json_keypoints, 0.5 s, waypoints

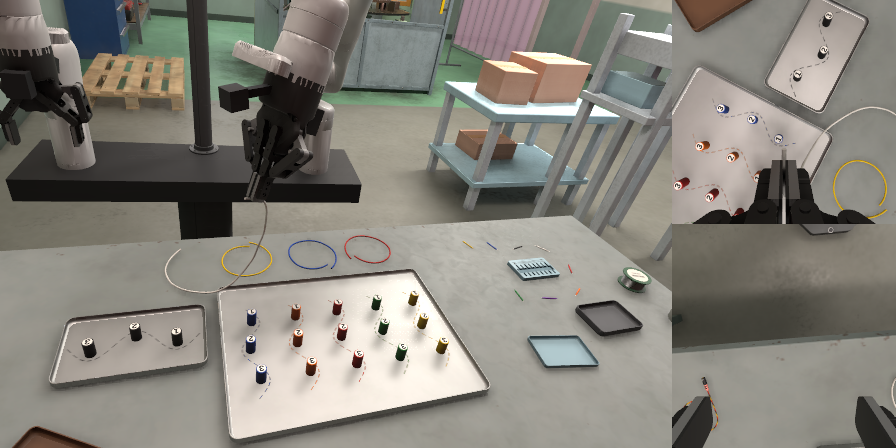R 501 -210 204, 0 0 -100, 0 100 0, 85. L 730 129 248, 21 -30 -93, -84 -54 -2, 2. Camera 1249 96 529, -81 23 -54, 19 97 12
{"right": {"points": [501.3, -209.6, 324.2, 501.4, -262.2, 204.2, 501.3, -156.9, 204.2]}, "left": {"points": [704.4, 164.8, 360.1, 720.4, 123.2, 248.1, 738.6, 134.8, 248.5]}}

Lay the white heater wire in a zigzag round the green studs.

{"left": {"points": [660.9, 273.7, 226.5, 693.8, 247.0, 113.8, 702.4, 265.1, 113.8]}}
